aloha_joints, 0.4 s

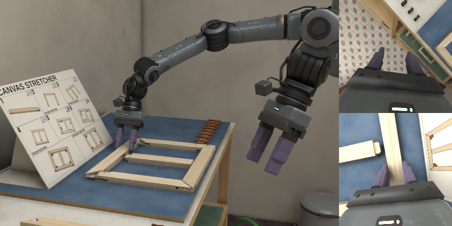R joints 85 38 -122 46 -34 34 -113, 683 -392 32, 31 35 -88, 76 -65 0, 38. L joints 92 44 -92 103 -73 -18 -39, 579 210 179, 42 -4 -91, -10 -100 0, 60. Torso joints 455. Base. Camera 1053 800 460, -40 -89 -24, -91 41 1
[1.612, 0.774, -1.610, 1.794, -1.280, -0.316, -0.688, 0.64, 1.490, 0.672, -2.121, 0.806, -0.592, 0.590, -1.969, 0.40, 0.455, 0.000, 0.000, 0.000]

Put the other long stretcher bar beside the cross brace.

[1.612, 0.775, -1.610, 1.795, -1.281, -0.316, -0.687, 0.64, 1.510, 0.741, -2.094, 0.964, -0.600, 0.495, -1.952, 0.00, 0.455, 0.000, 0.000, 0.000]
